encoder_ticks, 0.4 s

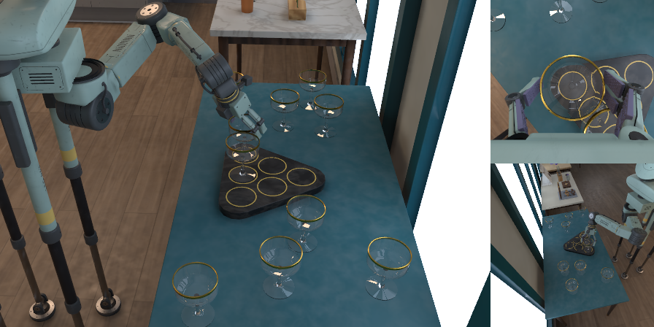R joints -68 105 78 133 -83 -98 70, 645 71 124, 33 33 -88, 71 -70 0, 100. Torso joints 582. Base. Camera 575 -1188 933, 4 80 -60, 100 -5 1
1279,3245,2938,3559,1106,930,2842,100,582,0,0,2048

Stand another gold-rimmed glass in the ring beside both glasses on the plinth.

1271,3256,2901,3535,1078,916,2873,114,582,0,0,2048
